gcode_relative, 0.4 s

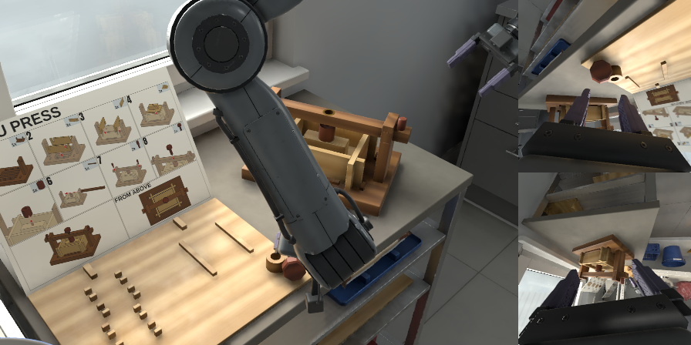R 308 -234 199, 14 74 -66, -95 -9 -29, 94. L 106 344 92, 67 -20 -72, 50 84 23, 52. Base. Camera -453 725 756, 70 -38 -60, -47 -88 2

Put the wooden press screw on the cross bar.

T2 G91 G1 X-2.1 Y-0.3 Z-33.2 A0.2 B0.4 C-0.5 S51.5
